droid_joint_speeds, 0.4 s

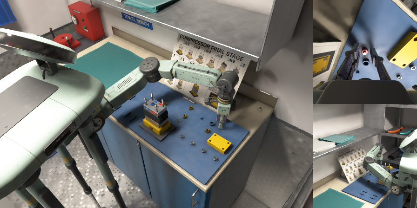R joints 21 106 88 74 -105 -96 -21, 533 -517 36, 0 0 -100, -97 -26 0, 29. Torso joints 618. Base. Camera -229 -675 912, 59 40 -70, 48 -87 -9

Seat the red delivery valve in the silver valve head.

[0.00, 0.00, 0.00, 0.00, 0.00, 0.00, -0.01, 0.93, 0.000, 0.000, 0.000, 0.000]
